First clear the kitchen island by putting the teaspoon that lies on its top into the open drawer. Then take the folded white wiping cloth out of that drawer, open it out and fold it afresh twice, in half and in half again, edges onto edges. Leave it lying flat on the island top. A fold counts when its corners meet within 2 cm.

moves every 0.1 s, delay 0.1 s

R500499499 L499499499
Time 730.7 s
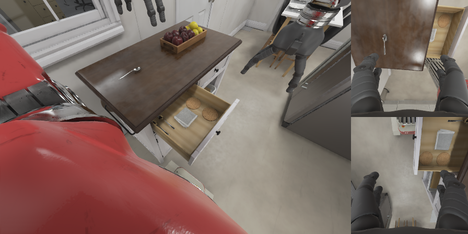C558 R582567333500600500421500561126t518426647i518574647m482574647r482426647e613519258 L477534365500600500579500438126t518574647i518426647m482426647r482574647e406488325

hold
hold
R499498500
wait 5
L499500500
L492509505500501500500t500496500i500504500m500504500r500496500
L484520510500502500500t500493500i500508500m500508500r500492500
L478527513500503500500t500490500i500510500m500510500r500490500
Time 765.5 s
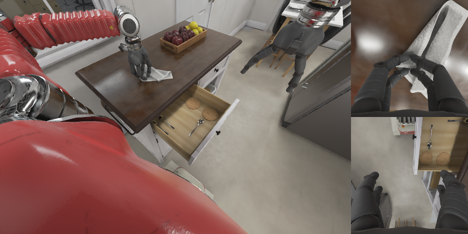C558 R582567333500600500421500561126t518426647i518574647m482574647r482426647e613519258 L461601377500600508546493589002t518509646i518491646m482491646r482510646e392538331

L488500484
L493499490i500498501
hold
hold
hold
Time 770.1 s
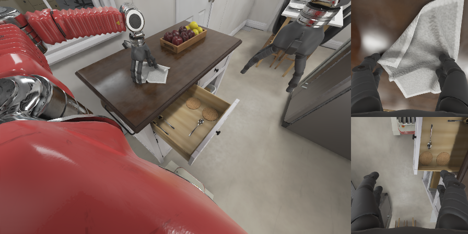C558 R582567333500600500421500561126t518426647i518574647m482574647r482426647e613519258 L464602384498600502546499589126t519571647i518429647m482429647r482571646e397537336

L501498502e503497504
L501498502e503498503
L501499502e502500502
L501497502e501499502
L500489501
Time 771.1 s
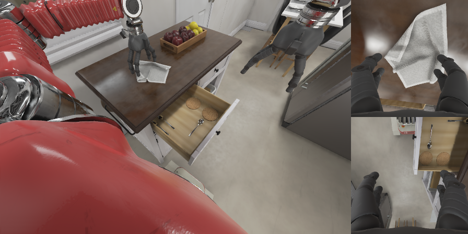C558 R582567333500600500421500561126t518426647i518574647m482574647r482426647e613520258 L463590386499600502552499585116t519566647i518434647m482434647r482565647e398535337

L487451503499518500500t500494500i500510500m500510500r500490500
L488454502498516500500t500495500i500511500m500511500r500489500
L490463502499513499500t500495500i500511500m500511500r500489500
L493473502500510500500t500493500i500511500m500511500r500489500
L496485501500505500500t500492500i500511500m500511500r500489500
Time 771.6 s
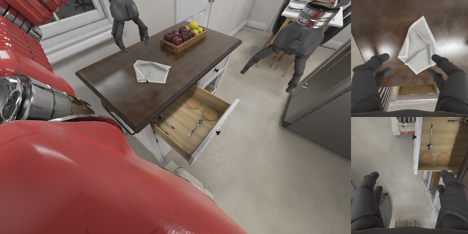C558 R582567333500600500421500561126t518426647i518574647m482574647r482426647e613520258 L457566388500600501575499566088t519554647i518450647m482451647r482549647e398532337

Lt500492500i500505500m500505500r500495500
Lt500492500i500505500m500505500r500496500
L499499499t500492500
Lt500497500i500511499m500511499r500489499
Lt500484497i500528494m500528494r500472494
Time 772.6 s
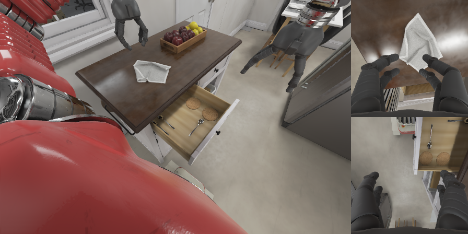C558 R582567333500600500421500561126t518426647i518574647m482574647r482426647e613520258 L460568388499600499584501554049t519534647i518469646m482469646r482531646e399532338

L515524498499512501500t500495500i500505500m500505500r500496500e506499504
L515524498499512501500t500495500i500505500m500505500r500495500e508500506
L515525498500513501500t500495500i500505500m500505500
L515524498500512501500t500495500i500505500m500505500r500496500
L514525497499512501500t500495500i500505500m500505500r500495500
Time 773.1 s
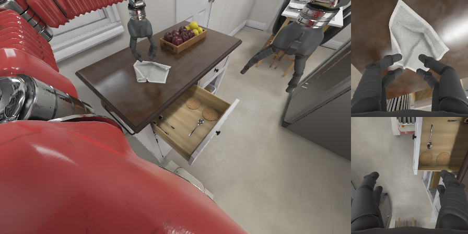C558 R582567333500600500421500561126t518426647i518574647m482574647r482426647e613520258 L468583387495600499594505533033t519526647i518477647m482477647r482524646e403532341

L513523498499512501500t500495500i500505500m500505500
L513524498500512501500t500495500i500505500m500505500r500496500
L510521498500509501500t500495500i500505500m500505500r500496500
L505515499t500495500i500505500m500505500r500496500
L501512499t500495500i500505500m500505500r500496500
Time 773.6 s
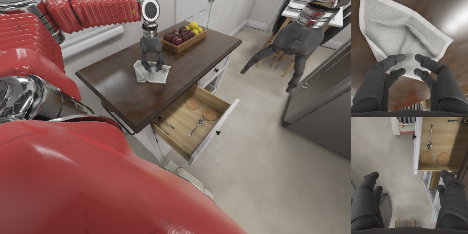C558 R582567333500600500421500561126t518426647i518574647m482574647r482426647e613520258 L475597386492600499599508512018t519518647i518484647m482484647r482518646e409534345

L499511499t500495500i500505500m500505500r500496500
L499508499t500495500r500496500
Lr500495500
Lt500493497i500511495m500511495r500490496
Lt500487494i500521490m500521490r500480491
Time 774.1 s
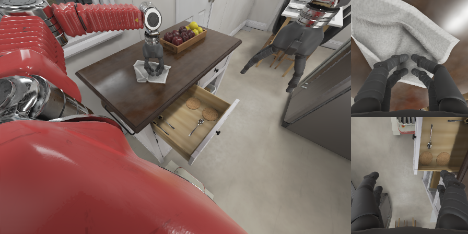C558 R582567333500600500421500561126t518426647i518574647m482574647r482426647e613520258 L476602386493600499599508511004t519510646i518490647m482490647r482512646e409535346

Lt500487494i500520490m500520490r500482491
Lt500502501i500495502m500495502r500502502
Lt500505501i500492502m500492502r500505502
L498499500500500499500t500508501i500490502m500489502r500508502
L497499500t500511501i500489501m500489501r500510501
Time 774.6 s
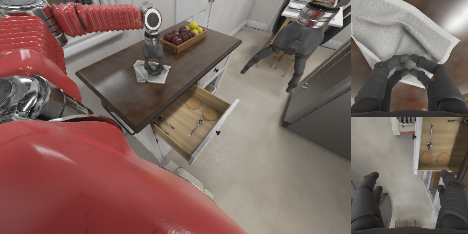C558 R582567333500600500421500561126t518426647i518574647m482574647r482426647e613520258 L476602386493600499599507511003t519510646i518491646m482491646r482510646e409535346

L496499499500500498500t500514500i500489500m500489500r500514500
L496499499t500517500i500488500m500488500r500517500
L496499499501500499500t500518500i500488500m500488500r500519500
L497499499501500499500t499518499i500488500m500488500r500520499
L497499499500500499500t499518499i500488500m500486500r500521499
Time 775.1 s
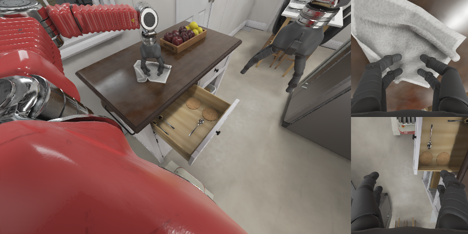C558 R582567333500600500421500561126t518426647i518574647m482574647r482426647e613520258 L474602386495600500599505512043t519532646i518474647m482475646r482529646e407535344

L497500499t500515499i500488500m500482500r500521498
L496499499500500499500t500505501i500488500m500485500r500519498
L496499499t500501501i500488500m500489500r500517498
L497499499t500502501i500488500m500491500r500512499
L496499499t500507501i500489500m500491500r500501502
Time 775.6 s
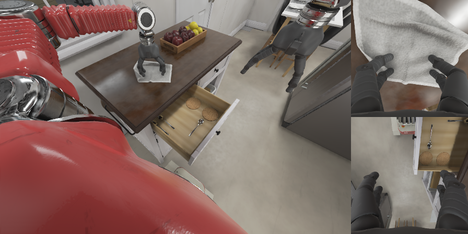C558 R582567333500600500421500561126t518426647i518574647m482574647r482426647e613520258 L472602386497600500599503511076t518548646i518456647m482454646r482558644e405536343

L496499499t501511500i500489500m500490500r500499503
L496499499t501515500i500489500m500489500r500501503
L497499499500500499500t500518499i500488500m500489500r500505502
L497499499t500517498i500488500m500489500r500509501
L496500499t500514498i500489500m500489500r500512500
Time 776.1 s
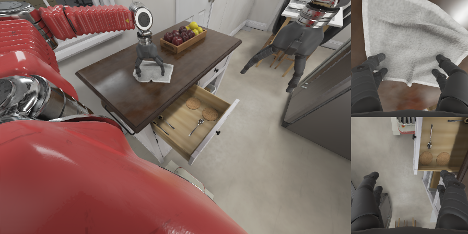C558 R582567333500600500421500561126t518426647i518574647m482574647r482426647e613520258 L471602386498600500599502512114t519568646i518438647m482438647r482563647e403536341

L496499499t500505500i500491500m500490500r500513499
L497499499t500499502r500509499
L497499499t500496502i500498500m500498500r500505499
L496499499r500499500
L496499499t500497501r500497501
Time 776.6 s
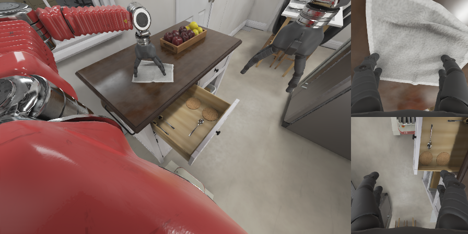C558 R582567333500600500421500561126t518426647i518574647m482574647r482426647e613520258 L469602386498600500599502512126t519575646i518427647m482427647r482579646e402536340

L496499499r500495501
L496499499
L496499499t500498500r500497500
L496499499r500498500
L496499499r500498500
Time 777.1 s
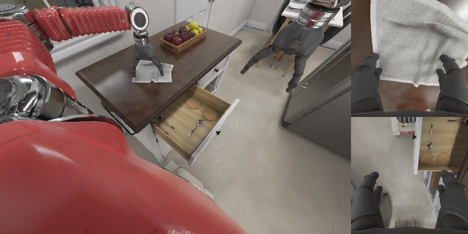C558 R582567333500600500421500561126t518426647i518574647m482574647r482426647e613520258 L467602385498600500599502512126t519573647i518427647m482427647r482573646e401536339

L497499499t499499500
L497499499
L496499499
L496499499
L496499499r500500501
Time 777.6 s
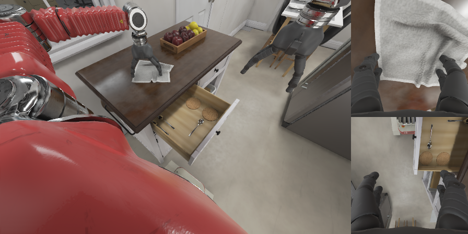C558 R582567333500600500421500561126t518426647i518574647m482574647r482426647e613520258 L465602385498600500599502512126t518572646i518427647m482427647r482572646e399537338

L496499499t501500501
L496499499
L497499499
L497499499500500500500
L496500499
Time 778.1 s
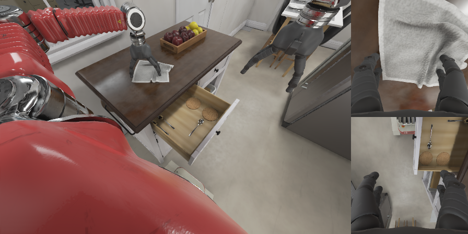C558 R582567333500600500421500561126t518426647i518574647m482574647r482426647e613520258 L464602385498600500599502512126t519573647i518427647m482427647r482573647e398537337

L496500499
L496499499500500500500t500499500
L496499499r500498500
L496499499
L497499499
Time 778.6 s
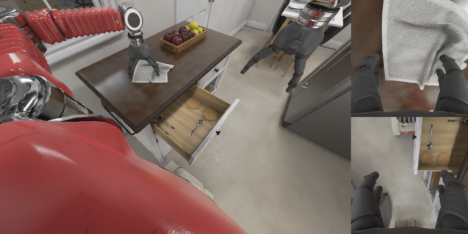C558 R582567333500600500421500561126t518426647i518574647m482574647r482426647e613520258 L462602385499600500599501512126t519573647i518427647m482427647r482573647e397537336

L497499499
L496499499
L496499499
L496497499r500500501
L498487500
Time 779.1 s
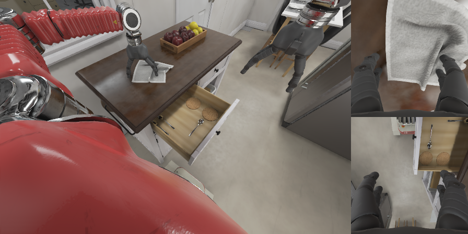C558 R582567333500600500421500561126t518426647i518574647m482574647r482426647e613520258 L460602385499600500599501512126t519573647i518427647m482427647r482572647e396537335

L500475501500498500500t500498500i500501500m500502500r500498500
L502466506501488499500t500495500i500505500m500505500r500494500
L502462511501477499500t500492500i500508500m500508500r500492499
L502458515500470500500t500491500i500509500m500509500r500491500
L503458516500468500500t500491499i500510499m500510499r500490499
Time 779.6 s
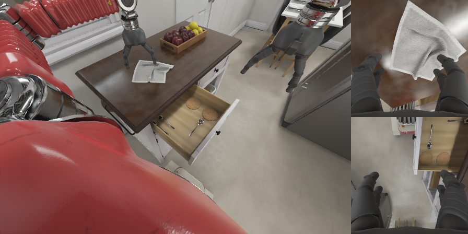C558 R582567333500600500421500561126t518426647i518574647m482574647r482426647e613520258 L460586388500600500594500535116t519565647i518434647m482434647r482565647e397535336

L504457517500467500500t500493500i500510500m500510500r500490500e516486511
L504457517500467500500t500494500i500510500m500511500r500489500e517484511
L503462514500471500500t500494500i500510500m500511500r500489500
L502470511500477500500t500494500i500511500m500511500r500489500
L501483506501487500500t500493500i500511500m500511500r500489500
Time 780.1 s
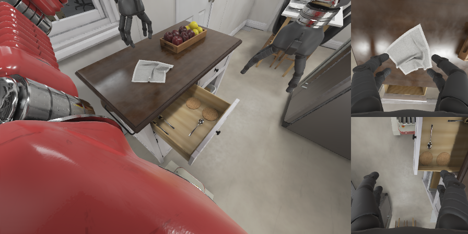C558 R582567333500600500421500561126t518426647i518574647m482574647r482426647e613520258 L462565397500600500559500581088t519554647i518450647m482451647r482548647e405528342

Lt500492500i500511500m500505500r500495500
L499498499t500492500i500504500m500505500r500495500
Lt500492500i500504500m500504500r500496500
Lt500502500m500502500r500498500
Lt500496500i500512499m500511499r500489499
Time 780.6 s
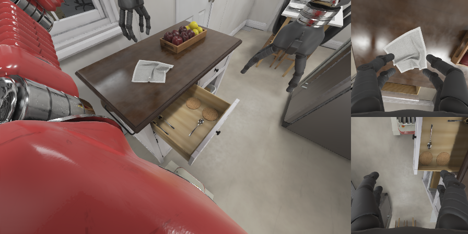C558 R582567333500600500421500561126t518426647i518574647m482574647r482426647e613519258 L463562398500600500552500585066t519542647i518460647m482460647r482539647e406527343

Lt500483498i500528494m500528494r500473494
Lt500498500i500499500m500499500r500501500
L502502499499499499500t500504500i500487501m500488501r500513501
L511512497499497498500t500511500i500478502m500479502r500521502
L520522495499495497500t500509500i500484500m500485500r500516500
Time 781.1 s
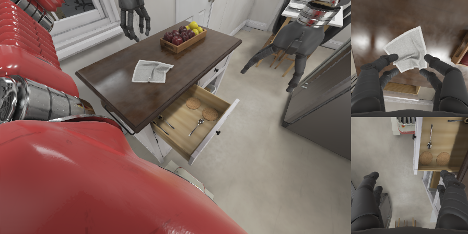C558 R582567333500600500421500561126t518426647i518574647m482574647r482426647e613519258 L464563398501600500551500586060t519540647i518465647m482464646r482536646e407527343

L526529493498494496500t500510500i500487500m500488500r500512500
L530534492498493495500i500492500m500492500r500508500
L531535492498493494500
L532535492498493494500
L531535492498492494500
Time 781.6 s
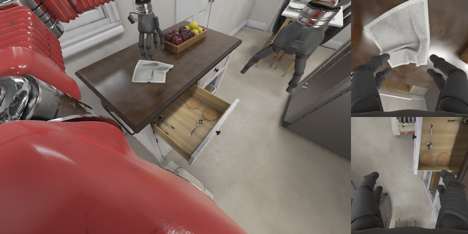C558 R582567333500600500421500561126t518426647i518574647m482574647r482426647e613519258 L480581394509600497540499592085t519551647i518450647m482450647r482550647e410531345

L528532492498493495500
L520526494498495496500e506502504
L512519496499497497500e504501502
L505512498
L501512499
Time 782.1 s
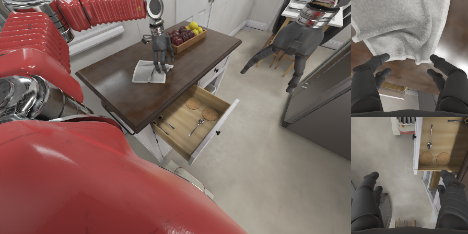C558 R582567333500600500421500561126t518426647i518574647m482574647r482426647e613520258 L491597391516599495531500595086t519551647i518449647m482450646r482551647e414534348

L500511500
L499509499
L499504499
hold
hold
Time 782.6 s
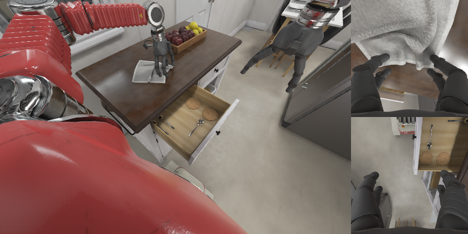C558 R582567333500600500421500561126t518426647i518574647m482574647r482426647e613520258 L492601392517598495531500595086t519551647i518450646m482450646r482551647e414535349

L502500501500496500500t500499500i500501500m500501500r500499500
L504500502500492500500t499500500i500499500m500499500r500501500
L505500503500491500500t500504500i500496500m500496500r500504500
L505500503500492500500t500502500i500498500m500499500r500501500
L505500503500493500500t500506500i500496500m500496500r500504500
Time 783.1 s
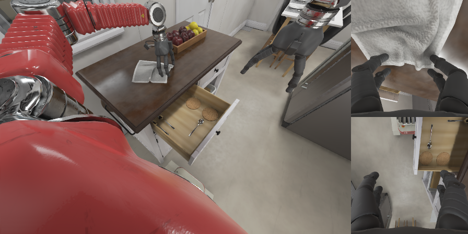C558 R582567333500600500421500561126t518426647i518574647m482574647r482426647e613520258 L494602393517598496521501598090t518552647i518447646m482448647r482552647e416535349

L505500503500493500500t500503500i500498501m500499500r500501500
L505500503500493500500t500507500i500495501m500496500r500504500
L505500504500493500500t500503500i500499501m500499500r500501500
L505500503500493500500t500506500i500497500m500496500r500504500
L506500503500494500500t500503500i500499500m500498500r500502500
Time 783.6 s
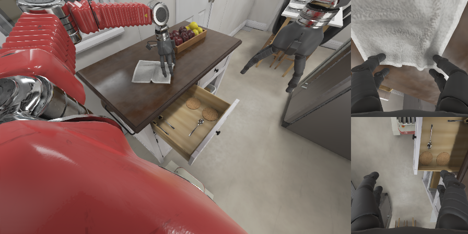C558 R582567333500600500421500561126t518426647i518574647m482574647r482426647e613520258 L496602395517599498508501600101t518558647i518441647m482445647r482555647e418535351

L506500503500495499500t500506499i500496500m500495500r500505500
L505500503500495499500t501503499i500499500m500498500r500502500
L504500503500495500500t501505499i500496500m500495500r500505500
L505499502500495500500t500508500i500494500m500493500r500507500
L503499501t500512499i500490499m500490500r500510500
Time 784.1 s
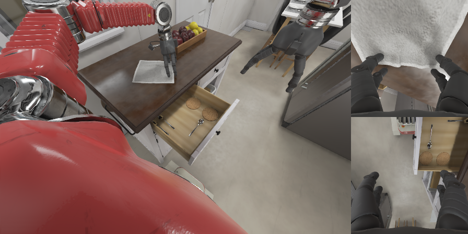C558 R582567333500600500421500561126t518426647i518574647m482574647r482426647e613520258 L499602397517599500498501600113t519565646i518436647m482439647r482561647e421535352

L500498500t500511499i500488499m500490500r500510500
L499489500t500506500i500490499
L497478500t500494502i500502500m500503500r500497500
L490471499501500501500t500488502i500512501m500508500r500492500
L481469498500501503500t500487501i500514501m500511500r500489500
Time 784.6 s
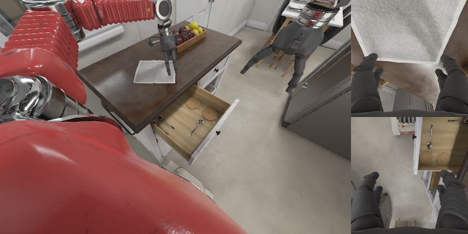C558 R582567333500600500421500561126t518426647i518574647m482574647r482426647e613520258 L499596397517599500497501600126t519572647i518427646m482431647r482569647e421534352

L471465498500502505500t500491500i500510500m500504500r500497500
L465464498500502505500t500500499i500504500m500503500r500496500
L462464498500502505500t500501500i500502500
L460463498500502506500t499500500i500501500
L462464498500502506500t499500500i500502500e487492491
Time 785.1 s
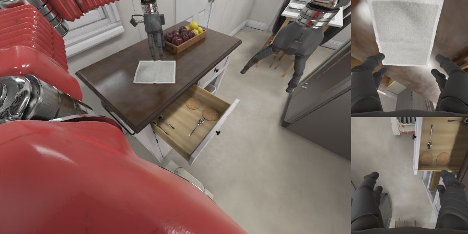C558 R582567333500600500421500561126t518426647i518574647m482574647r482426647e613520258 L481577396509600500500500600109t519563647i518439647m482439647r482560647e413530347

L464465499500502506500t500487501i500520501m500519501r500482501e489491492
L470471499500501505500t500499500i500501500m500500499r500500499
L478479499500501504500t500500499i500496499m500496499r500504499
L489489499t500504499m500491499
hold
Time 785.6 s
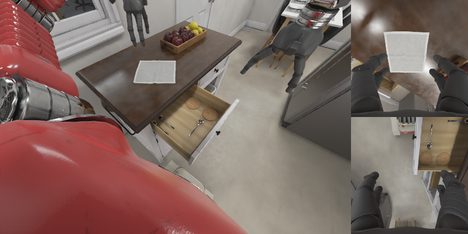C558 R582567333500600500421500561126t518426647i518574647m482574647r482426647e613520258 L465563396501600500503500600101t518559647i518443647m482442647r482558647e407527343

Li500498500
hold
L500500500t500495500i500503500m500501500r500498500
L506506503t500492500i500507500m500505500r500495500
L512513506t500489500i500510500m500508500r500491500
L515517508t500491500i500511500m500510500r500490500
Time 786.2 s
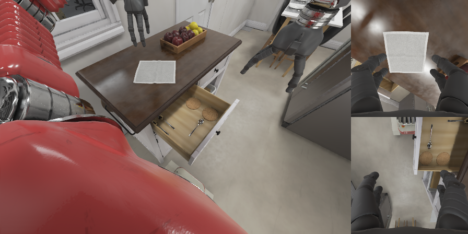C558 R582567333500600500421500561126t518426647i518574647m482574647r482426647e613520258 L467565397500600500503500600093t518554647i518445646m482443647r482556647e408527344

L515517508500499500500i500511500m500511500r500489500
L515516508t500496500i500511500m500511500r500489500
L515516508500500500500t500496500i500511500m500512500r500488500
L515516508t500495500i500511500m500512500r500488500
L515517508t500493500i500512500m500512500r500488500
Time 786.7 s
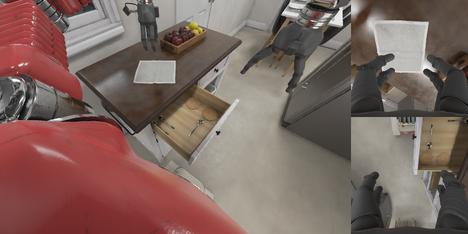C558 R582567333500600500421500561126t518426647i518574647m482574647r482426647e613520258 L476575402500600499502501600067t518544647i518461646m482460647r482539647e414528348

L515517508t500492500i500505500m500511500r500490500
L515516508500499500500t500491500i500505500m500505500r500495500
L515516508t500490500i500504500m500504500r500496500
L515516508t500497500i500507499m500506499r500494499
L515516508500500499500t500488497i500520494m500521494r500480494e515501507
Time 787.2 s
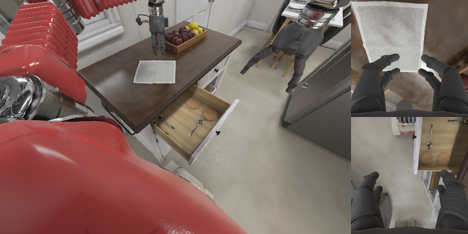C558 R582567333500600500421500561126t518426647i518574647m482574647r482426647e613520258 L484585407499600499501501600044t518531647i518471647m482471647r482528647e423530352

L514516507t500498500i500500501m500501500r500501500
L514516507t500499501i500495502r500506502
L515517508m500490503r500510503
L513516507500499500500m500495501
L510514505
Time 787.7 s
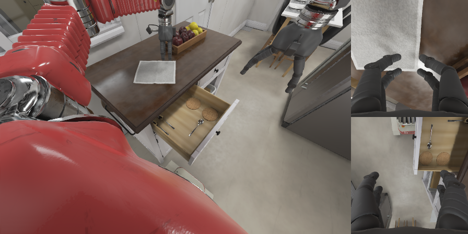C558 R582568333500600500421500561126t518426647i518574647m482574647r482426647e613520258 L493595412500600498501502600038t518528647i518474647m482474647r482527647e432532356

L505512502
L501510500
L500510500
L500509500
L499504499
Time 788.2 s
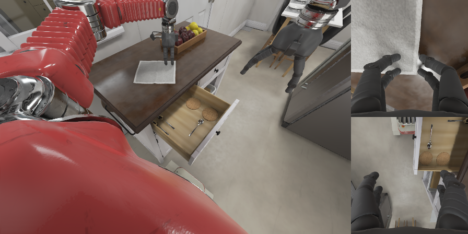C558 R582568333500600500421500561126t518426647i518574647m482574647r482426647e613520258 L495602413500600498500502600039t518528647i518473647m482473647r482527647e436535357

L499501499
Li500499500
hold
Lt500497500i500502500m500502500r500498500
Lt500494500i500505500m500505500r500495500
Lt500494500
Lt500494500i500505500m500505500r500495500
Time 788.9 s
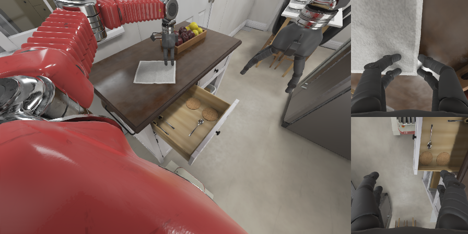C558 R582568333500600500421500561126t518426647i518574647m482574647r482426647e613520258 L495603413500600498500502600032t518523647i518475646m482475646r482525647e436535357

Lt500494500i500505500m500505500r500495500
Lt500494500r500495500
Lt500494500i500504500m500504500r500495500
Lt500494500i500504500m500504500r500495500
Lt500494500i500504500m500504500r500495500
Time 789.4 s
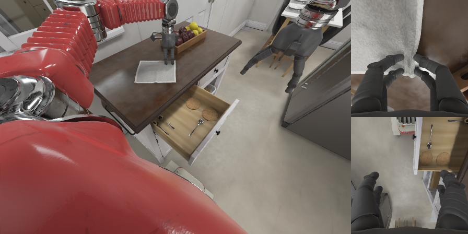C558 R582568333500600500421500561126t518426647i518574647m482574647r482426647e613520258 L495603413500600498500502600018t518515647i518481646m482481646r482518647e436535357

Lt500494500i500504501m500504501r500495500
Lt500494500i500504501m500504501r500495500
Lt500494500i500505500m500504500r500495500
Lt500494500i500506500m500506500r500495500
Lt500494500i500506500m500505500r500495500
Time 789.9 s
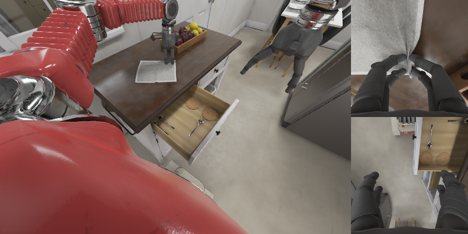C558 R582568333500600500421500561126t518426647i518574647m482574647r482426647e613520258 L495603413500600498500502600004t518505647i518486647m482486647r482510647e436535357

Lt500495499i500501500m500505500r500495500
Lm500506500r500494500
Lt500497498r500494499
Lt500496498i500503499m500503499r500497498
Lt500486493i500519492m500518491r500482490
Lt500476486i500533482m500532481r500468479
L499500499t500469479i500542472m500540471r500459469
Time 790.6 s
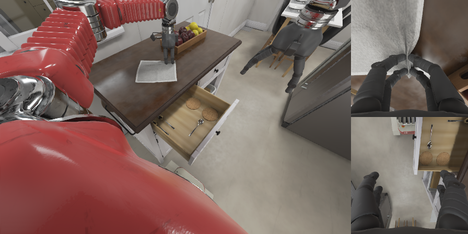C558 R582568333500600500421500561126t518426647i518574647m482574647r482426647e613520258 L495603413500600498500502600001t518503647i518486647m482490647r482507647e436535357

L499493496501500500500i500542473m500540472r500460470
L498485491503500500500
L499477486505500500500
L499474481507500500500
L499474473510500500500
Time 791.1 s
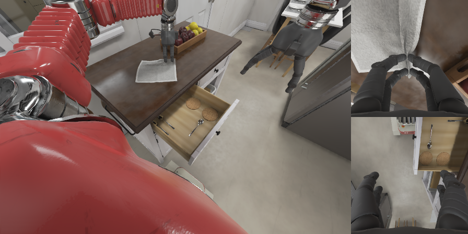C558 R582568333500600500421500561126t518426647i518574647m482574647r482426647e613520258 L495596409500600504500496600000t518502647i518486647m482491647r482506647e432533356

L499476467511500500500
L499480467510500500500
L499487473508500500500
L499493485505500500500
hold
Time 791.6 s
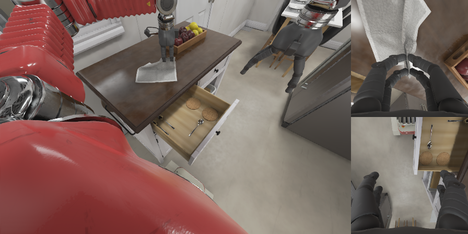C558 R582568333500600500421500561126t518426647i518574647m482574647r482426647e613520258 L495586394500598522501478598000t518502647i518486647m482491646r482506647e419530351

hold
L500499499
hold
hold
L500504490504499500500
L501511480508497500500
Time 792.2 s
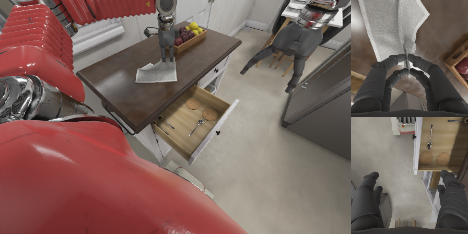C558 R582568333500600500421500561126t518426647i518574647m482574647r482426647e613520258 L495586394500597522500478597000t518502647i518486647m482491646r482506647e418530350

Re500501500 L502515475509496500500e494502497
L502518476508496500500
L501519480506497500500
L501518484504498500500
L500514488
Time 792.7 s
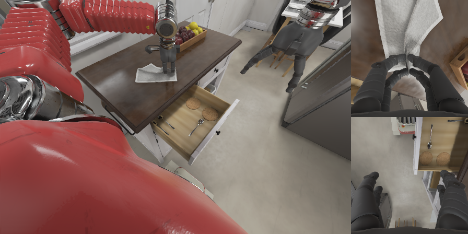C558 R582567333500600500421500561126t518426647i518574647m482574647r482426647e613520258 L495595383498593536495464593000t518502647i518486647m482491646r482507647e416532349

L500510491t500471480i500541474m500539474
L500505495t500480486i500532482m500530482r500470480
Lt500498495i500514494m500510494r500491493
Lt500512499i500499500m500495500r500507499
Lt500513500i500496501m500492501r500509500
